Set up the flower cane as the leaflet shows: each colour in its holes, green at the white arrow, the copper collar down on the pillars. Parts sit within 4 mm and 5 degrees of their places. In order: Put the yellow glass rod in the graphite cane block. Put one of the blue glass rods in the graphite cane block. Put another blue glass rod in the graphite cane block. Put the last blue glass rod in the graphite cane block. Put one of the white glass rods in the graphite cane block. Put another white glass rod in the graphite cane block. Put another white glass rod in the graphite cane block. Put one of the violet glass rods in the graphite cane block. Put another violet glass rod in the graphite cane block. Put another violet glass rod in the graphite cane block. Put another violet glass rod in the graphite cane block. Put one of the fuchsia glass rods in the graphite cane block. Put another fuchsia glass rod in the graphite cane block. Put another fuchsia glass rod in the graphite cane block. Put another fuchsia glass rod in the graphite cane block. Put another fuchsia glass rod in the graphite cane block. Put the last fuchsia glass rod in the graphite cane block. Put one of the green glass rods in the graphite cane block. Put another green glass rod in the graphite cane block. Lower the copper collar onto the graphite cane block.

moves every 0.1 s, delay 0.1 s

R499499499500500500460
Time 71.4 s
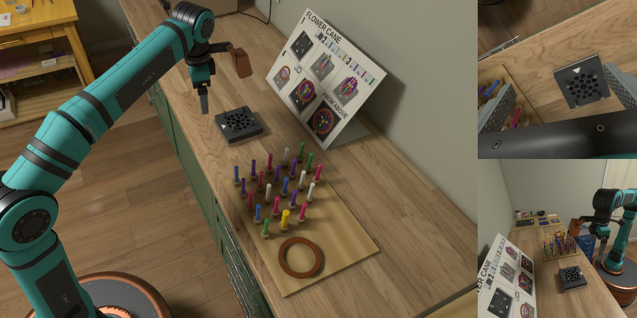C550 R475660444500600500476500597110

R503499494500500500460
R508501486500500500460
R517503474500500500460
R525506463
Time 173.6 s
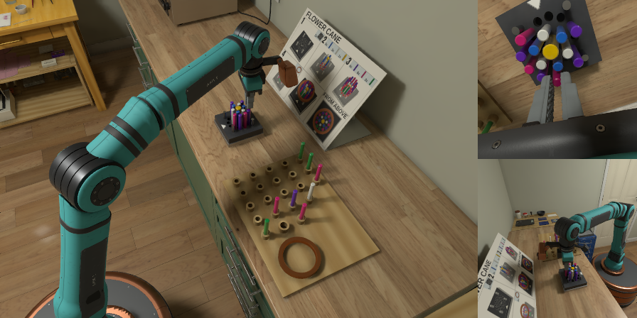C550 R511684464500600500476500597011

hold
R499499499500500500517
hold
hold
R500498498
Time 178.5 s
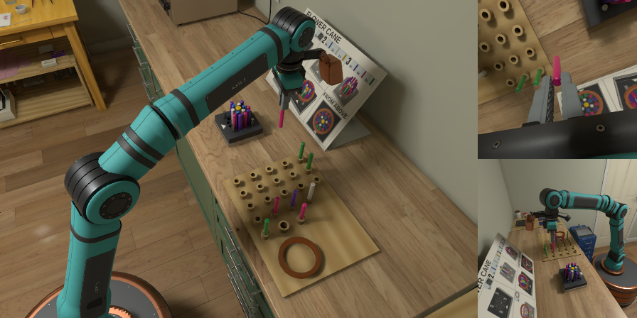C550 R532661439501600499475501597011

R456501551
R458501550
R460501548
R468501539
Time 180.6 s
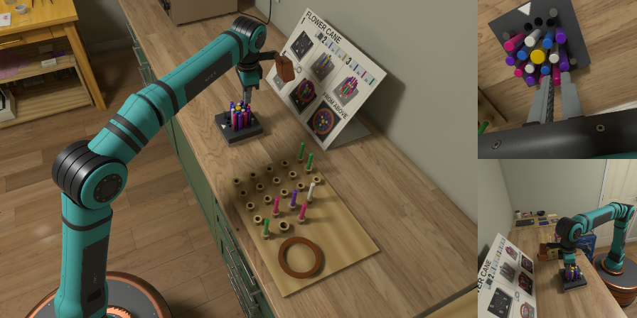C550 R509683468500600500475500597011

hold
hold
hold
R499498499500500500517
hold
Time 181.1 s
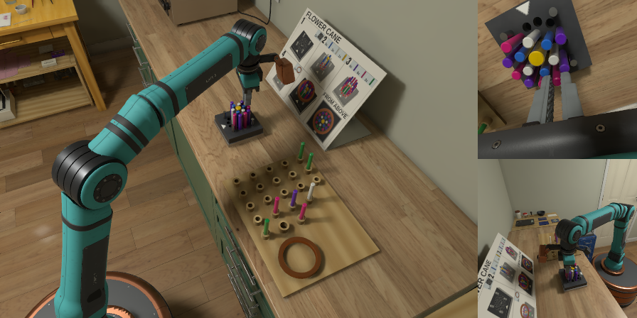C550 R509684468500600500476500597011

hold
hold
R499497498
R500494497
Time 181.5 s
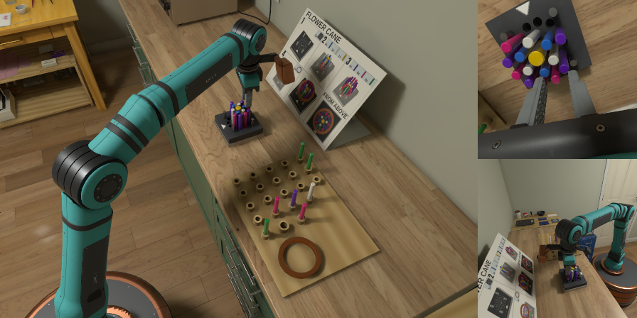C550 R509684468500600500476500597028

R501491493
R503489481
R506490467
R509492452
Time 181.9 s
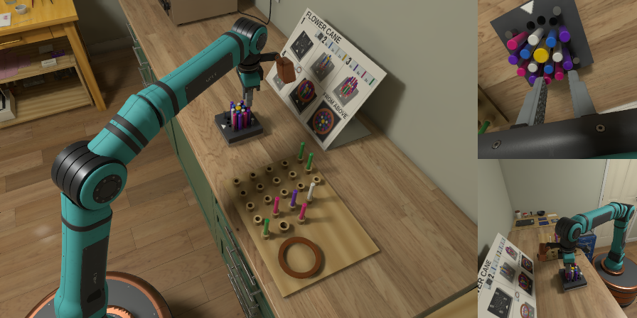C550 R509682466500600500475500597028

R511495444
R511498441
R511499440
R511499439
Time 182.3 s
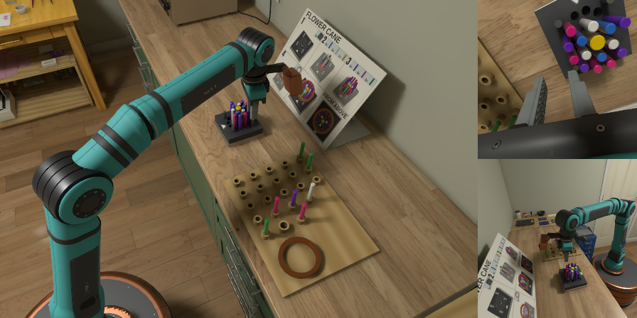C550 R513680448500600500476500597028

R511498439
R511498439
R512498439
R512499439
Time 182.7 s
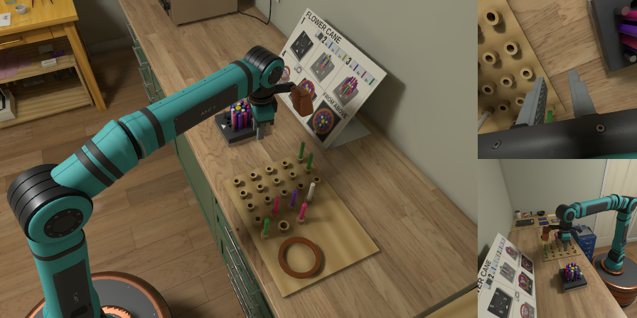C550 R517680426500600500476500597028

R512499439
R511499440
R511499440
R511499440
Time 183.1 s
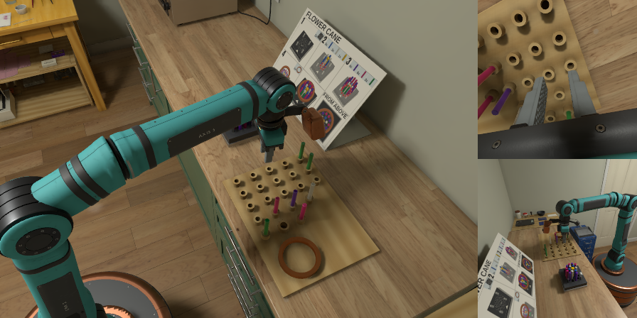C550 R522681405500600500476500597028

R511502440
R510505447
R508510456
R506515471
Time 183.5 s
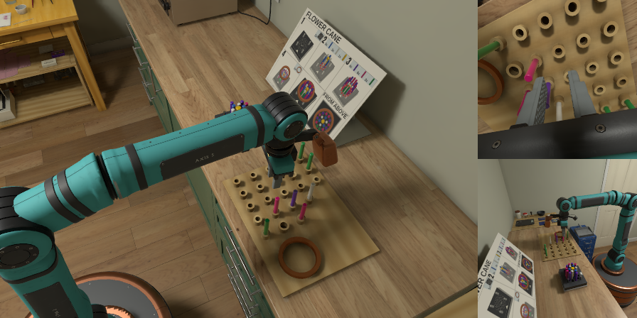C550 R526682384500600500476500597028

R503517483
R501512493
hold
hold
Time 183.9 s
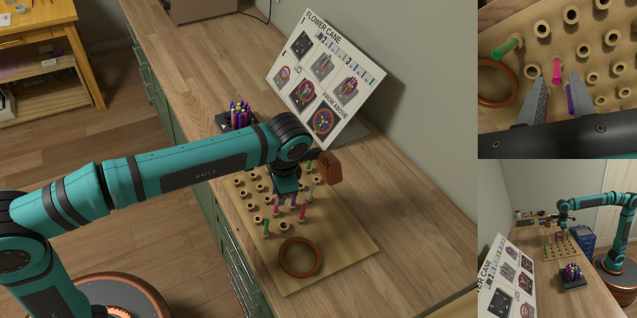C550 R528687376500600500476500597028

hold
R499499500
R499499500500500500472
hold
hold
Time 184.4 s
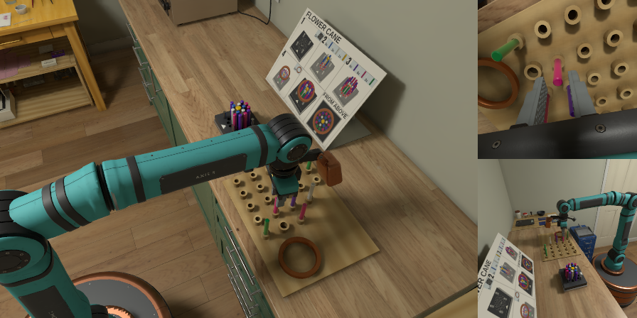C550 R528688376500600500475500597022

hold
R499498499
R499492499
R499482499
R499467499
